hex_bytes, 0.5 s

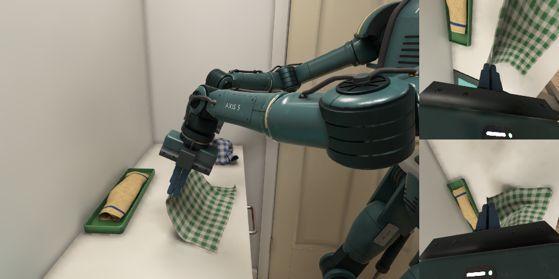R -50 293 809, -37 93 5, 92 38 -11, 2. L -78 301 551, -38 93 4, 92 38 -11, 2. Base. Camera 1208, 0 32 95, 100 0 0

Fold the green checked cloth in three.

7BF8B077881C7F5801FCB7E48607D281D803803FFF800800800
